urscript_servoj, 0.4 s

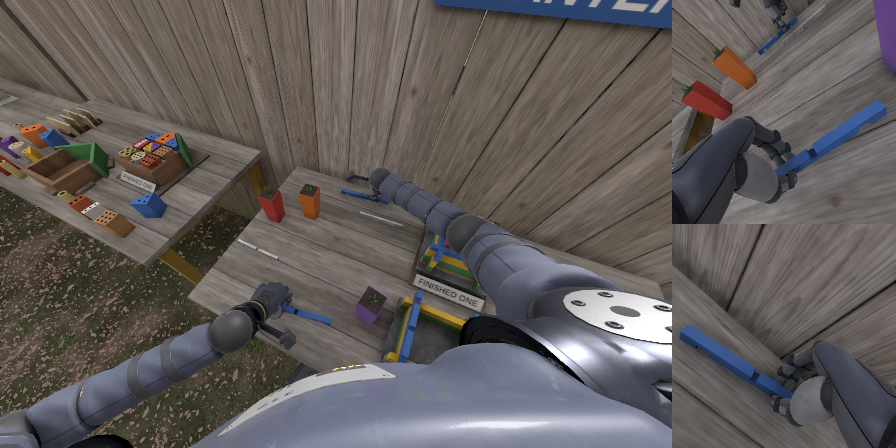R joints 45 27 -52 54 18 -56 64, 677 -330 19, 0 0 -100, 84 -54 -1, 10, tips 15 35 124, 24 59 125, 6 59 125, -10 40 64, -21 40 58. L joints 21 45 -74 128 3 -64 52, 327 80 53, 0 0 -100, -85 52 0, 9, tips 15 -34 124, 24 -59 125, 6 -58 125, -10 -43 55, -22 -42 51. Torso joints 800. Base. Camera 120 -19 701, 56 -15 -82, -26 -97 0
servoj([0.7899, 0.4760, -0.9149, 0.9358, 0.3091, -0.9837, 1.1214]) # right
rq_move(230) # right
set_thumb([0.015, 0.035, 0.124]) # right
set_index([0.024, 0.059, 0.125]) # right
set_middle([0.006, 0.059, 0.125]) # right
set_ring([-0.010, 0.040, 0.064]) # right
set_little([-0.021, 0.040, 0.058]) # right
servoj([0.3641, 0.7898, -1.2981, 2.2319, 0.0573, -1.1086, 0.9041]) # left
rq_move(231) # left
set_thumb([0.015, -0.034, 0.124]) # left
set_index([0.024, -0.059, 0.125]) # left
set_middle([0.006, -0.058, 0.125]) # left
set_ring([-0.010, -0.043, 0.055]) # left
set_little([-0.022, -0.042, 0.051]) # left
set_torso([0.800])
set_base([0.000, 0.000, 0.0000])

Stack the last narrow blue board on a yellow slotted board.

servoj([0.7712, 0.6659, -0.9355, 1.2931, 0.4454, -1.0696, 0.9977]) # right
rq_move(255) # right
set_thumb([0.016, 0.052, 0.118]) # right
set_index([0.023, 0.051, 0.122]) # right
set_middle([0.006, 0.050, 0.121]) # right
set_ring([-0.010, 0.040, 0.060]) # right
set_little([-0.020, 0.041, 0.055]) # right
servoj([0.3635, 0.7892, -1.2985, 2.2321, 0.0560, -1.1090, 0.9046]) # left
rq_move(255) # left
set_thumb([0.015, -0.051, 0.118]) # left
set_index([0.023, -0.050, 0.122]) # left
set_middle([0.005, -0.049, 0.121]) # left
set_ring([-0.011, -0.044, 0.055]) # left
set_little([-0.021, -0.041, 0.052]) # left
set_base([0.000, 0.000, -0.0001])
